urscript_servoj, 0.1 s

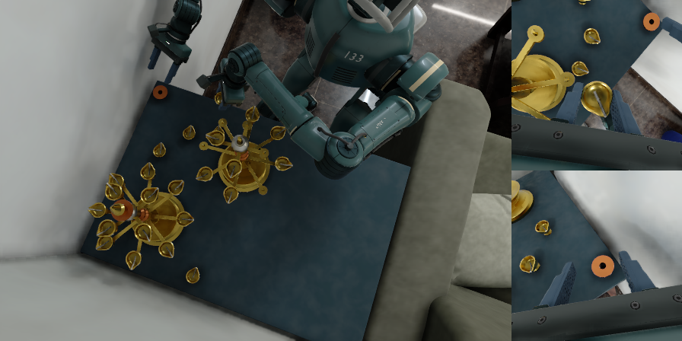R joints 105 91 -115 128 -132 43 49, 470 -360 113, 76 8 -64, 10 -100 0, 63. L joints 108 1 -88 94 -89 81 60, 403 -128 205, 28 -19 -94, -57 -82 0, 39. Torso joints 239. Base. Camera 596 225 1120, -13 -15 -98, -74 68 0
servoj([1.8349, 1.5950, -2.0063, 2.2355, -2.3092, 0.7511, 0.8626]) # right
rq_move(110) # right
servoj([1.8876, 0.0134, -1.5401, 1.6393, -1.5512, 1.4055, 1.0485]) # left
rq_move(164) # left
set_torso([0.239])
set_base([0.000, 0.000, 0.0000])

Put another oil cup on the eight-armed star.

servoj([1.7393, 1.5084, -2.0596, 2.1605, -2.5043, 0.6672, 1.0479]) # right
servoj([1.9061, 0.1610, -1.4270, 1.6943, -1.4362, 1.4507, 0.6943]) # left
rq_move(187) # left
